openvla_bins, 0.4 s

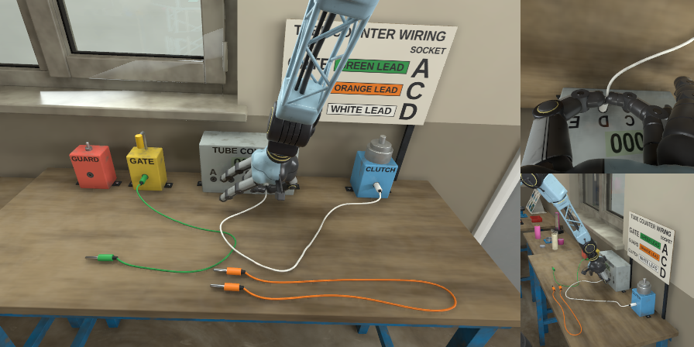R 13 47 850, -17 53 83, -98 -5 -17, 0, tips 0 -16 156, 30 114 165, 0 8 159, -30 113 166. Base. Camera 1342, 4 -84 -54

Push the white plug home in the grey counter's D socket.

128 131 124 128 128 128 0 128 124 129 128 132 125 128 137 131 128 132 125 128 128 128
